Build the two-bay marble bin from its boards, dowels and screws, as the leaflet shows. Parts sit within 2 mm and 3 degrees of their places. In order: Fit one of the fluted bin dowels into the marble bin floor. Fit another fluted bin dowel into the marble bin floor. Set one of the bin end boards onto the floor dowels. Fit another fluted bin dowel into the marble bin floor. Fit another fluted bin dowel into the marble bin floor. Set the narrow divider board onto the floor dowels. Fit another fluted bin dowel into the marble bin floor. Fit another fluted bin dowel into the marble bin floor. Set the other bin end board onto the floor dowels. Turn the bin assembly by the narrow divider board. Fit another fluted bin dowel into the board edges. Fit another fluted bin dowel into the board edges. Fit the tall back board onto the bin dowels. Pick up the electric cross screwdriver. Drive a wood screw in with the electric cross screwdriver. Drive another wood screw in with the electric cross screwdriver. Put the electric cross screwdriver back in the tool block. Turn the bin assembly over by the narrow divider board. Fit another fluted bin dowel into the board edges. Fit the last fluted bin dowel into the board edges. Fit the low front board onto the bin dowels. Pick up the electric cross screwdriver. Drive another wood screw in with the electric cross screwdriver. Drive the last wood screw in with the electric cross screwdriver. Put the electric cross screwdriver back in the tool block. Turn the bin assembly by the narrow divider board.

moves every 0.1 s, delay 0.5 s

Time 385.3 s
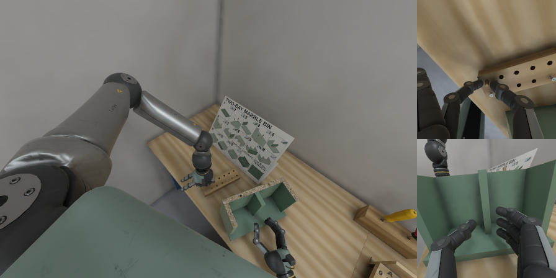C550 R556673280476499597597500524036t500472645i523526647m500526647r477526646e610614186 L495682327500600500600500506008t500514645i523398629m500488647r477398629e439563346

Lt500494497i500508506m500510496r500507506
Lt500494497r500507506
L499498499i500506505r500506505
L499493499t500494498i500507504r500507505
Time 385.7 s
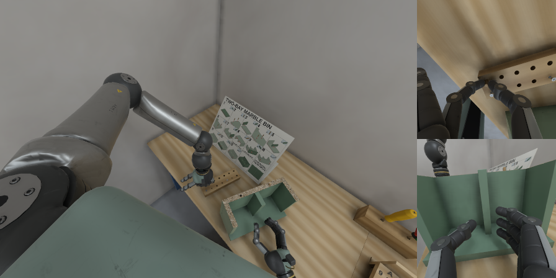C550 R556673280476499597597500524036t500472645i523525647m500526647r477526646e610614186 L495682327500600500600500506005t500512645i523398630m500490647r477398630e439563346

L499486499i500507504r500506504
L499482499i500507504
L501479499i500507504r500504502
L505475497i500507504r500505503
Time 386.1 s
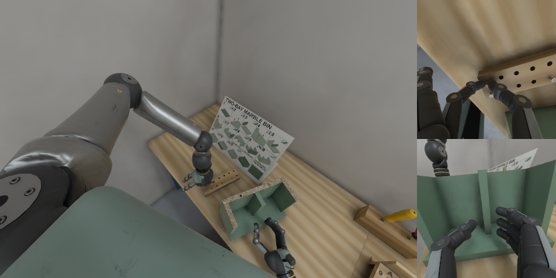C550 R556673280476499597597500524036t500472645i523526647m500526647r477526646e610614186 L495682327500600500600500506004t500512644i523405636m500491646r477405636e439563346

L512469494i500507504r500505503
L523463488i500506503r500505503e522478504
L534457484e535474502
L538456482
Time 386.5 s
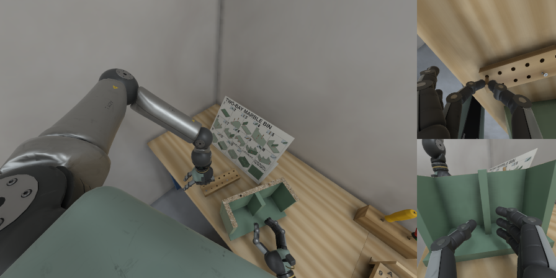C550 R556673280476499597597500524036t500472645i523525647m500526647r477526646e610614186 L495675327500600500600500506004t500512645i523414641m500491646r477411640e437559346

L538457482500500501500
L539457482
L538458482e538471493
L535463483e537465489
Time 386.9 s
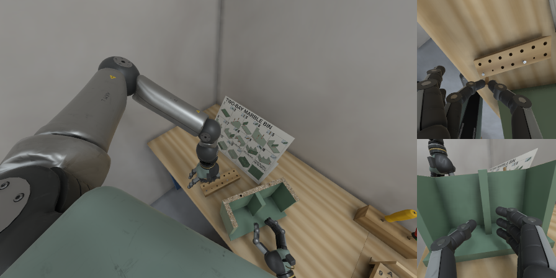C550 R556673280476499597597500524036t500472645i523525647m500526647r477526646e611614186 L503661323501600500600499506004t500512645i523420644m500491646r477416643e442552347

L531471485500500500500e534470487
L520489490
L509504495
L501508499
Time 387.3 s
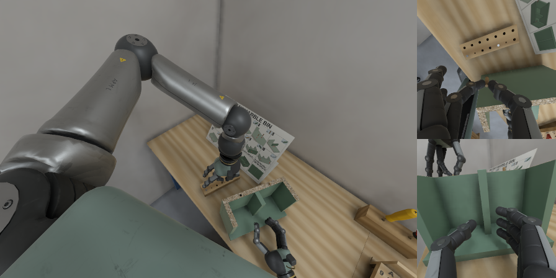C550 R556672280476499597597501524036t500472645i523526647m500526647r477526646e611614186 L519642316500600500600500506004t500512645i523422645m500491646r477417644e457540346

hold
hold
hold
hold
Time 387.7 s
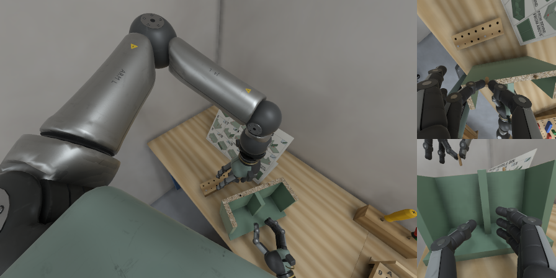C550 R556673280476499597597501524036t500472645i523526647m500526647r477526646e610614187 L531635310500600500600500506004t500512645i523422645m500491646r477418644e472531342

hold
L500501493
L500503485
L500504481
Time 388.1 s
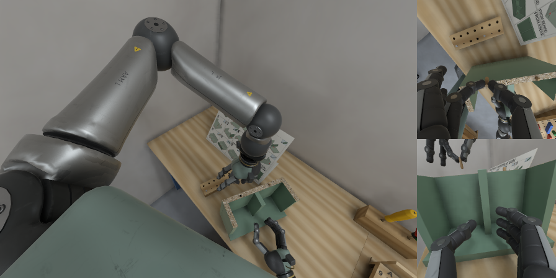C550 R556673280476499597597500524036t500472645i523525647m500526647r477526646e610614186 L531636310500600500600500506004t500512645i523422645m500491646r477418644e472532342

L500503482
L500503486
L500503490
L499502494
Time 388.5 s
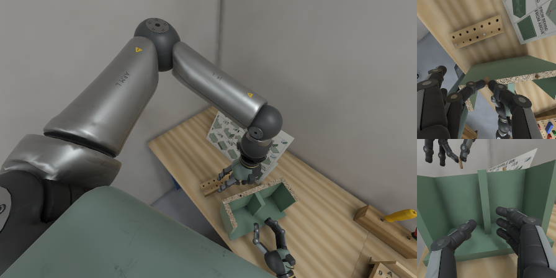C550 R556673280476499597597500524036t500472645i523525647m500526647r477526646e610614186 L532636308500600500600500506004t500512645i523422645m500491646r477418644e473532341

hold
hold
hold
hold
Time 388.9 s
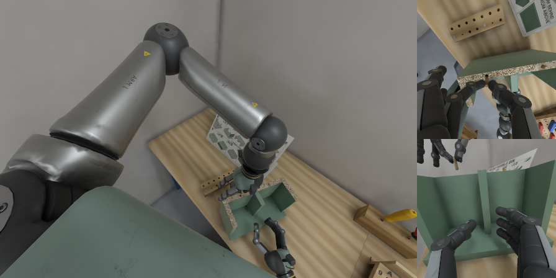C550 R556673280476499597597500524036t500472645i523526647m500526647r477526646e610614187 L532638301500600500600500506004t500512645i523422645m500491646r477418644e478534340

hold
L498500500
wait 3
L498501500
L498503501
L498504501
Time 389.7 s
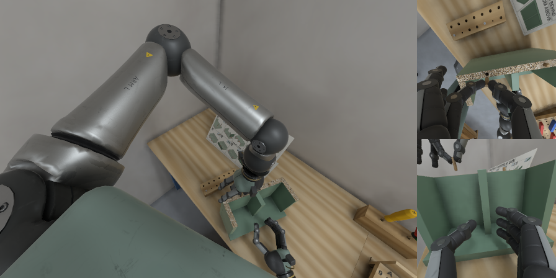C550 R556673280476499597597500524036t500472645i523525647m500526647r477526646e610614187 L532638300500600500600500506004t500512645i523422645m500491646r477418644e478534340

L499503500
L499503500
L499502499
L499502499
hold
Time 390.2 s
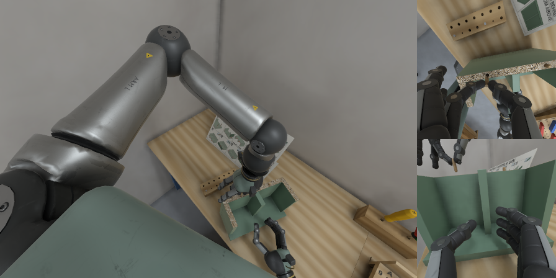C550 R556673280476499597597500524036t500472645i523525647m500526647r477526646e610614187 L532639301500600500600500506004t500512645i523422645m500491646r477418644e478535341

L498502500
L498502500
L499502500
L499502499
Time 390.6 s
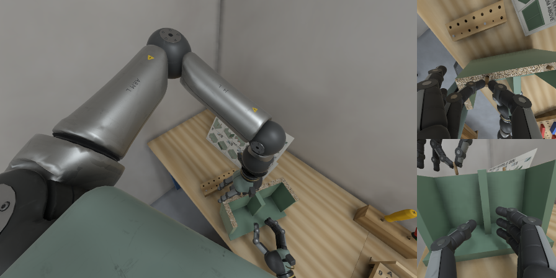C550 R556673280476499597597500524036t500472645i523526647m500526647r477526646e610614187 L532641301500600499600500506004t500512645i523422645m500491646r477418644e478536341

L498502499
L498502499
L498502499
L499499499
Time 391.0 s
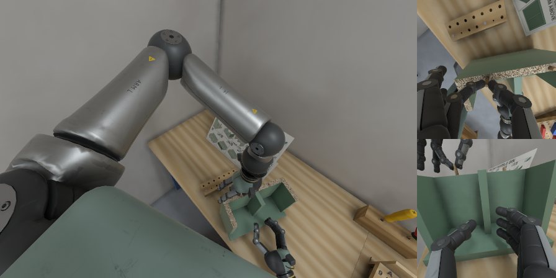C550 R556673280476499597597500524036t500472645i523525647m500526647r477526646e610614187 L532642301500600500600500506004t500512645i523422645m500491646r477418644e478537341

L498499499
hold
hold
hold
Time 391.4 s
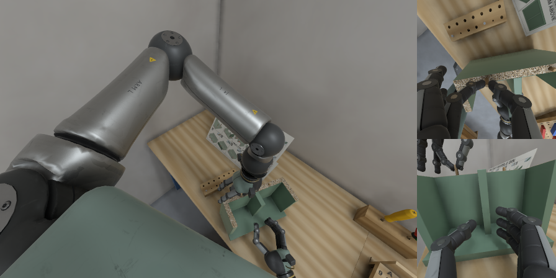C550 R556673280476499597597500524036t500472645i523526647m500526647r477526646e610614187 L532643301500600500600500506003t500512645i523422645m500491646r477418644e479537341

hold
Lm500508497
L498500499500501500500t500497499m500504499
Lt500501500m500499500
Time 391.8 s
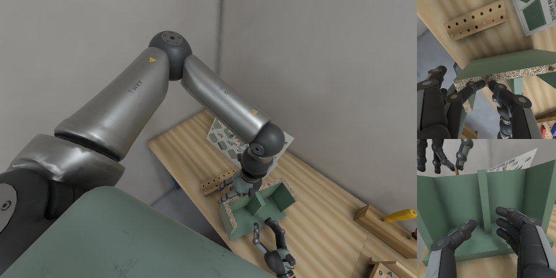C550 R556673280476499597597501524036t500472645i523525647m500526647r477526646e610614186 L532642301500600500600500506004t500512645i523422645m500491646r477418644e478537341

hold
L498499499500499500500t500501500m500499500
L498495499t500501500m500499500
L497490499t500501500m500498500
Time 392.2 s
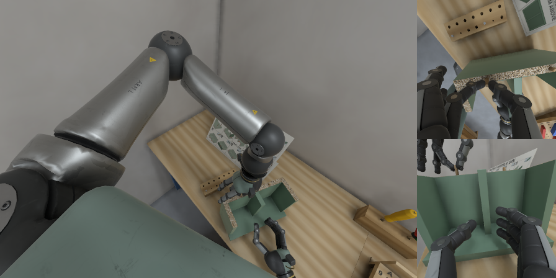C550 R556673280476499597597500524036t500472645i523525647m500526647r477526646e610614186 L532642301500600500600500506004t500512645i523422645m500491646r477418644e478537341

L494489499t500504500m500495500
L491490499i500498499r500499499
L489494499t500503500i500488493m500496500r500490493
L490498499i500486492r500488492
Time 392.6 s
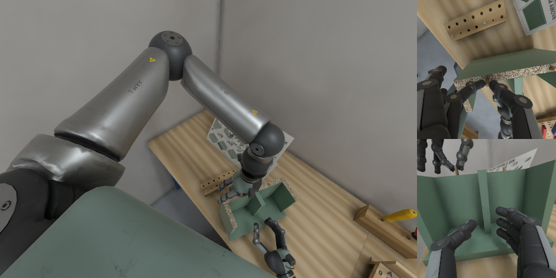C550 R556673280476499597597500524036t500472645i523525647m500526647r477526646e610614187 L532642301500600499600500506007t500514645i523422645m500490647r477418644e478537341

L493500499i500486492r500487491
Li500488492r500489492
L498502499i500490493r500491494
L498504499i500492493r500494495
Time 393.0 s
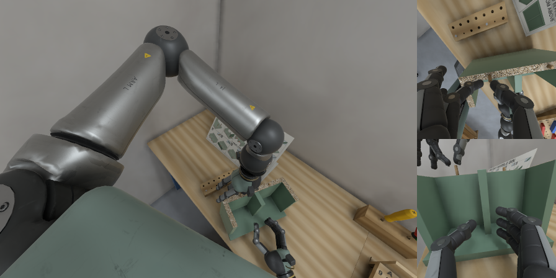C550 R556673280476499597597500524036t500472645i523526647m500526647r477526646e610614187 L529638301500600500600500506014t500517645i523421645m500486647r477417643e475534341

L499504499r500496497
L499505499i500498498
L498506499
L498507499t500501500i500498498
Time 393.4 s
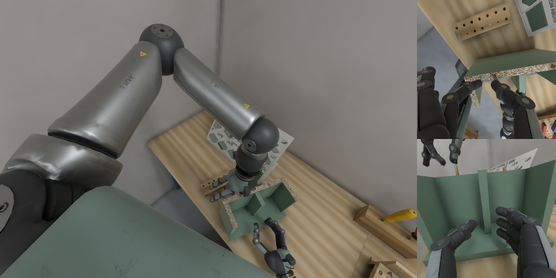C550 R556673280476499597597500524036t500472645i523526647m500526647r477526646e610614187 L527638301500600499600500506016t500518645i523406636m500484647r477405635e474534342

L498507499i500497498
L498508499
L498508499t500502501i500496496
L498509499
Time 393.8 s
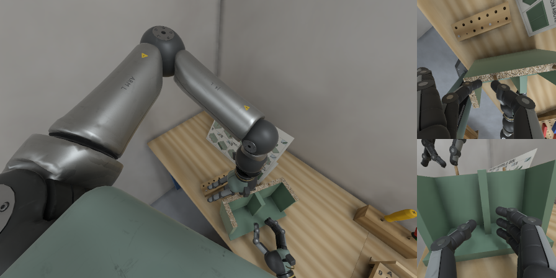C550 R556673280476499597597500524036t500472645i523525647m500526647r477526646e610614187 L528640301500600500600500506015t500517645i523401633m500484647r477397629e475536342

L497509498
L497510498t500503502
L497511498t500504503
L497511498
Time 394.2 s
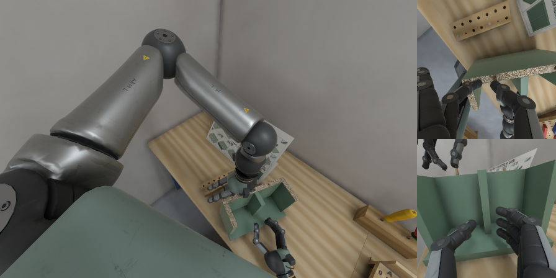C550 R556673280476499597597500524036t500472645i523525647m500526647r477526646e610614187 L528642301501600500600499506015t500516644i523400631m500484647r477398629e475537342

Lt500506504
Lt500507504
Lt500508504
Lt500509505
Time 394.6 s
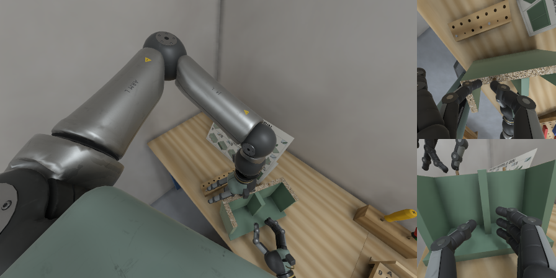C550 R556674280476499597597500524036t500472645i523526647m500526647r477526646e610614187 L528643301501600500600499507014t500516643i523398629m500484647r477398629e475538342

R499497500 L495509498t500510505
R499488500 L495502498
R499476500 L496493498t500510505
R500464500 L498481498t500509504
R500458499 L500471499t500501500
R499458498 L499474499t500496498
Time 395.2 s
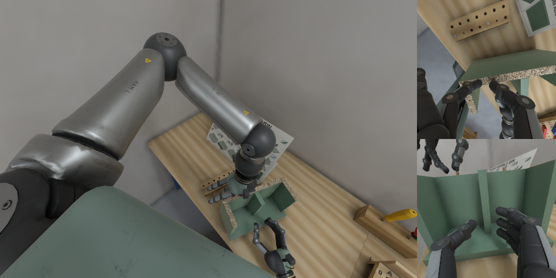C550 R556673280476499597597500524036t500472645i523525647m500526647r477526646e610614187 L528643301502600500600498507013t500514643i523397629m500484647r477398629e475538342

R499463498e515479497 L498484499t500494497
R498472500 L498493500
R499483501
R499492500 L499500500
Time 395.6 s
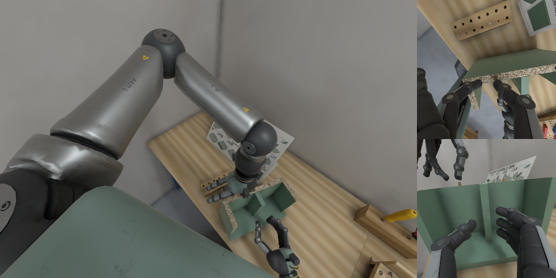C550 R556662280476499597597500524036t500472645i523526647m500526647r477526646e617606184 L527637300500600499600500506022t500524648i523397629m500484647r477398629e474533341

hold
hold
hold
hold
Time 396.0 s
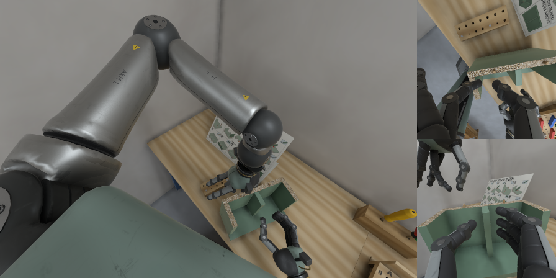C550 R556648280476499597597500524036t500472645i523526647m500526647r477526646e622600183 L527632300500600499600500506017t500519646i523397629m500484647r477398629e473531341

hold
hold
R498500500
hold
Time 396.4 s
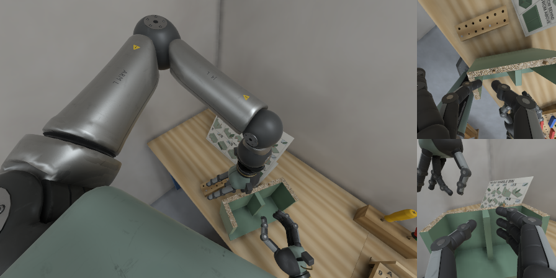C550 R556647280476499597597500524036t500472645i523526647m500526647r477526646e622599182 L527632300500600499600500506017t500518645i523397629m500484647r477398629e473531341

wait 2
B499499501
B495494503
B489488507
L500499497501500500500 B483482511
B478476514
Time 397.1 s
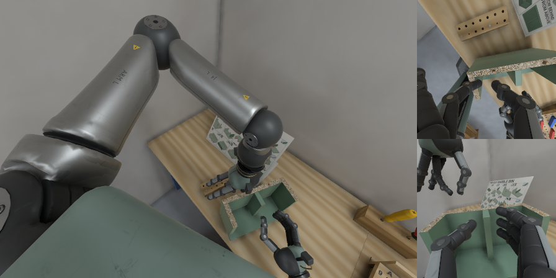C550 R556647280476499597597500524036t500472645i523526647m500526647r477526646e622600182 L527632300500600499600500506017t500518645i523397629m500484647r477398629e473531341

B473470517
B469465521
B465460524
B462456526
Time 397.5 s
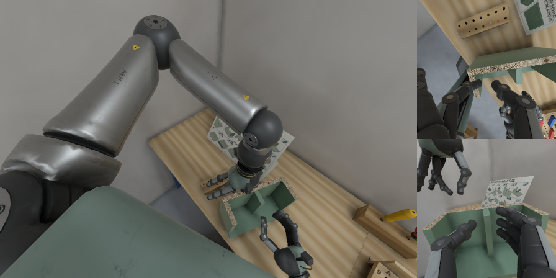C551 R556647279476499597597500524036t500472645i523526647m500526647r477526646e621599181 L528632299500600499600500506017t500518645i523397629m500484647r477398629e474531341

B459454527
L499499499 B456450529
R499499499 B454448531
B453447531
